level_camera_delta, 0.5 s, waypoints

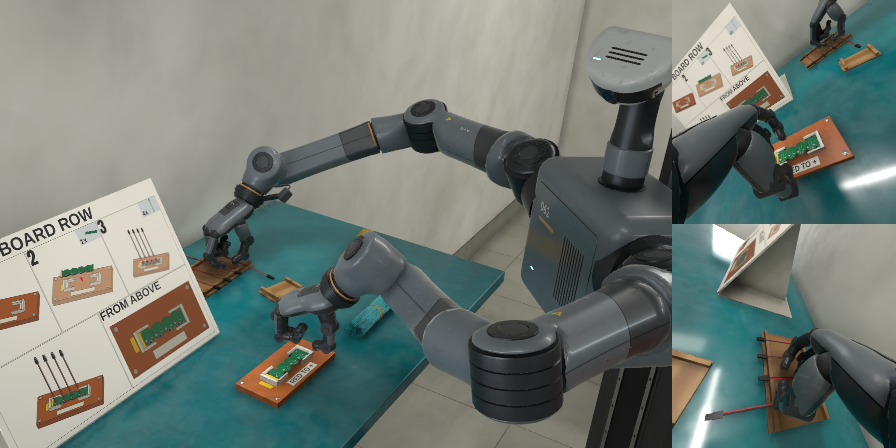R -183 744 1368, 6 99 -13, -86 -1 -51, 6, tips 17 31 108, 25 62 109, 6 44 75, -13 40 66. L -19 699 1026, -4 100 1, 93 4 -36, 21, tips 17 -20 107, 26 -72 109, 6 -44 74, -13 -40 66. Camera 764, 2 42 91, 100 -5 0

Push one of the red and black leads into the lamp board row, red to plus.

R492512500500500499500t500500500i500500500m500500500r500500500 L500499500500500500501t501501500i500500500m500500500r500500500
